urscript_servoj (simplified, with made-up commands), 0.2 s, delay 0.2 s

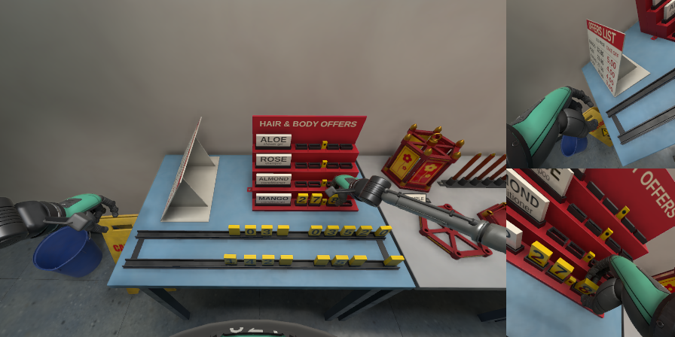R joints 41 55 -71 86 27 -36 55, 522 -298 62, 7 -2 -100, 100 1 7, 25, tips 15 25 124, 23 67 125, 6 63 122, -10 41 61, -22 40 55. L joints 58 102 -91 128 39 -33 55, 343 378 187, 0 0 -100, -100 0 0, 5, tips 15 -39 124, 21 -82 125, 6 -37 72, -10 -40 66, -22 -39 60. Torso joints 427. Base. Head 0 46. Camera 78 1 669, 70 0 -72, 0 -100 0
right: servoj([0.7127, 0.9543, -1.2387, 1.4931, 0.4647, -0.6257, 0.9664])
right: rq_move(189)
right: set_thumb([0.015, 0.025, 0.124])
right: set_index([0.023, 0.067, 0.125])
right: set_middle([0.006, 0.063, 0.122])
right: set_ring([-0.010, 0.041, 0.061])
right: set_little([-0.022, 0.040, 0.055])
left: servoj([1.0163, 1.7750, -1.5905, 2.2386, 0.6867, -0.5736, 0.9593])
left: rq_move(240)
left: set_thumb([0.015, -0.039, 0.124])
left: set_index([0.021, -0.082, 0.125])
left: set_middle([0.006, -0.037, 0.072])
left: set_ring([-0.010, -0.040, 0.066])
left: set_little([-0.022, -0.039, 0.060])
set_torso([0.427])
set_base([0.000, 0.000, 0.0000])
set_head([-0.0005, 0.7987])

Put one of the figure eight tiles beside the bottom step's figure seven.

right: servoj([0.7328, 0.9607, -1.2410, 1.5019, 0.5080, -0.6431, 0.9353])
right: rq_move(155)
right: set_index([0.024, 0.072, 0.125])
right: set_middle([0.007, 0.084, 0.127])
right: set_ring([-0.010, 0.039, 0.065])
right: set_little([-0.022, 0.039, 0.059])
left: servoj([1.0167, 1.7683, -1.5878, 2.2334, 0.6926, -0.5774, 0.9554])
left: rq_move(242)
left: set_index([0.021, -0.082, 0.126])
left: set_ring([-0.010, -0.041, 0.065])
left: set_little([-0.021, -0.039, 0.060])
